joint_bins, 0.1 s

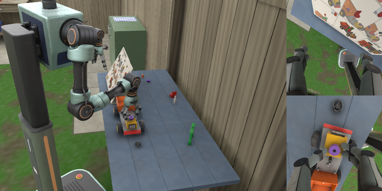R joints -15 5 118 5 -102 -165, 334 -253 920, 1 0 -100, -97 22 0, 34, tips 0 -26 146, 12 25 146, -12 25 147. L joints 20 16 88 15 -108 89, 515 335 990, 0 0 -100, 0 -100 0, 126, tips 0 75 145, 12 -74 147, -12 -74 147. Torso joints 883. Base. Camera -454 -1174 1778, 59 62 -51, 74 -67 4

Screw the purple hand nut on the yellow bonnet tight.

129 127 127 126 127 129 44 128 132 128 128 125 128 128 124 128 128 128 128 128 128 128 255 128 128 128 128 128 128 128 128 128 128 128 128 128
